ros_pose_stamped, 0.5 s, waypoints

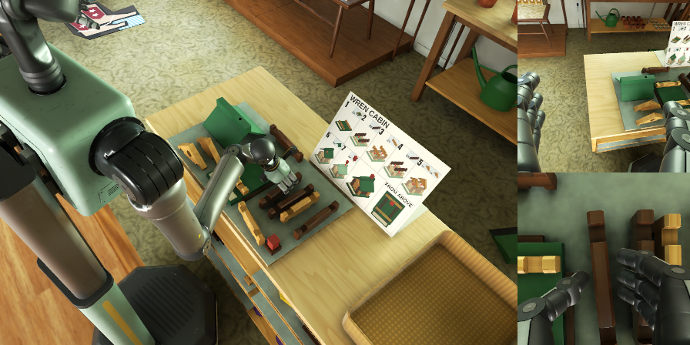R 535 -248 83, 39 -13 -91, -18 -98 6, 29, tips 0 -25 145, 23 22 147, 0 22 147, -23 22 147. L 389 429 503, 79 -36 -50, -42 -91 0, 126, tips 0 76 145, 23 -74 147, 0 -74 147, -23 -74 147. Base. Camera -156 -684 1181, 48 38 -79, 64 -77 2
right_pose: {position: {x: 0.5352, y: -0.2478, z: 0.0831}, orientation: {x: 0.974, y: -0.083, z: 0.205, w: 0.050}}
right_gripper: {position: 0.0289}
right_thumb: {thumb_x: 0.0000, thumb_y: -0.0245, thumb_z: 0.1446}
right_index: {index_x: 0.0230, index_y: 0.0220, index_z: 0.1467}
right_middle: {middle_x: 0.0000, middle_y: 0.0220, middle_z: 0.1467}
right_ring: {ring_x: -0.0230, ring_y: 0.0220, ring_z: 0.1467}
left_pose: {position: {x: 0.3891, y: 0.4287, z: 0.5027}, orientation: {x: 0.846, y: -0.185, z: 0.489, w: 0.107}}
left_gripper: {position: 0.1261}
left_thumb: {thumb_x: 0.0000, thumb_y: 0.0757, thumb_z: 0.1449}
left_index: {index_x: 0.0230, index_y: -0.0741, index_z: 0.1465}
left_middle: {middle_x: 0.0000, middle_y: -0.0741, middle_z: 0.1465}
left_ring: {ring_x: -0.0230, ring_y: -0.0741, ring_z: 0.1465}
base: {forward: 0.0000, left: 0.0000, turn_left: 0.000}

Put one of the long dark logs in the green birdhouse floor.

right_pose: {position: {x: 0.5380, y: -0.2454, z: 0.0528}, orientation: {x: 0.972, y: -0.082, z: 0.211, w: 0.057}}
right_gripper: {position: 0.0291}
right_thumb: {thumb_x: 0.0000, thumb_y: -0.0246, thumb_z: 0.1446}
right_index: {index_x: 0.0230, index_y: 0.0223, index_z: 0.1468}
right_middle: {middle_x: 0.0000, middle_y: 0.0223, middle_z: 0.1468}
right_ring: {ring_x: -0.0230, ring_y: 0.0223, ring_z: 0.1468}
left_pose: {position: {x: 0.3892, y: 0.4291, z: 0.5026}, orientation: {x: 0.846, y: -0.185, z: 0.489, w: 0.106}}
base: {forward: 0.0001, left: -0.0002, turn_left: 0.000}
